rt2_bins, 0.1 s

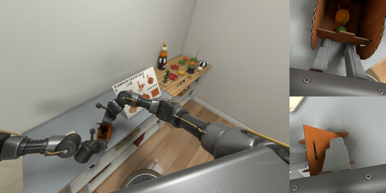R 517 182 117, 13 58 -81, 97 -23 -1, 0. L 425 202 23, 51 -12 -85, -23 -97 0, 25. Base. Camera 129 -18 718, 67 -16 -73, -23 -97 0

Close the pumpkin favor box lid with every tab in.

0 131 127 128 128 128 128 255 128 128 128 128 128 128 196 128 128 128
